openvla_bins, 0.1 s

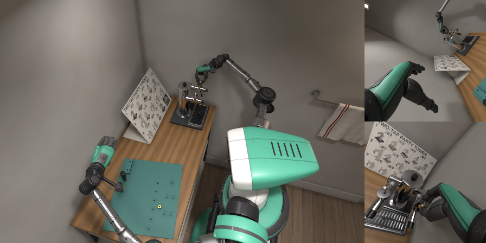R 115 -254 1567, -8 67 73, -91 -36 23, 6, tips 15 33 125, 25 57 126, 6 52 124, -10 43 56, -22 41 51. L -323 139 1084, -26 3 97, -40 91 -13, 96, tips 15 12 123, 21 -106 124, 4 -106 125, -13 -107 122, -28 -104 102. Base. Camera 2084, 2 -65 -76

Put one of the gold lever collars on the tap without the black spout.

128 128 128 128 128 128 0 128 128 128 128 128 128 128 128 128 128 128 128 128 128 128 128 128 128 128 128 128 255 128 128 128 128 128 128 128 128 128 128 128 128 128 128 128 128 128 128
